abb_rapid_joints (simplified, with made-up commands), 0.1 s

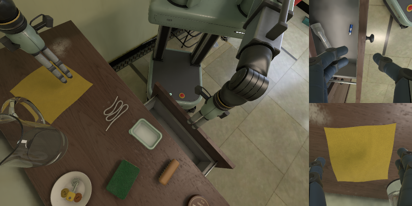R joints 46 98 180 0 -99 -105, 462 -597 323, 0 1 -100, 52 86 1, 126, tips 0 -75 146, 12 74 147, -12 74 147. L joints -24 91 127 2 -87 -21, 564 -71 251, 6 -6 -100, -71 70 -9, 45, tips 0 32 145, 12 -30 147, -12 -30 147. Torso joints 548. Camera 726 -295 759, -37 10 -92, -7 99 14
T_ROB_R: MoveAbsJ [46.2,98.3,180.3,0.5,-98.6,-105.0], v10, fine, tool0;
T_ROB_R: g_MoveTo 126.1;
T_ROB_R: Set_thumb [0.0,-74.9,145.6];
T_ROB_R: Set_index [11.5,73.6,146.7];
T_ROB_R: Set_middle [-11.5,73.6,146.7];
T_ROB_L: MoveAbsJ [-24.3,91.4,127.4,1.8,-86.7,-20.7], v10, fine, tool0;
T_ROB_L: g_MoveTo 44.9;
T_ROB_L: Set_thumb [0.0,31.7,145.5];
T_ROB_L: Set_index [11.5,-30.3,146.6];
T_ROB_L: Set_middle [-11.5,-30.3,146.6];
Set_torso [548.0];

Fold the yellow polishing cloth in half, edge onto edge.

T_ROB_R: MoveAbsJ [46.2,98.1,179.4,0.5,-98.4,-105.1], v200, fine, tool0;
T_ROB_L: MoveAbsJ [-24.3,91.1,127.6,1.8,-86.4,-20.7], v200, fine, tool0;
T_ROB_L: g_MoveTo 45.2;
T_ROB_L: Set_thumb [0.0,31.9,145.8];
T_ROB_L: Set_index [11.5,-31.0,146.7];
T_ROB_L: Set_middle [-11.5,-31.0,146.7];
Set_torso [522.4];
